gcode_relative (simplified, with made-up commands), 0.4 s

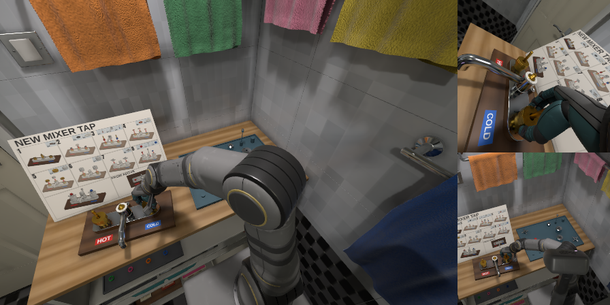R 425 222 71, -1 0 -100, 74 67 -1, 32, tips 13 17 104, 20 61 105, 5 62 105. Base. Camera 13 123 624, 65 -32 -69, -45 -90 0

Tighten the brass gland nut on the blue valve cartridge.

G91 G1 X-0.2 Y0.8 Z0.0 A0.1 B0.2 C-21.4 S16.9
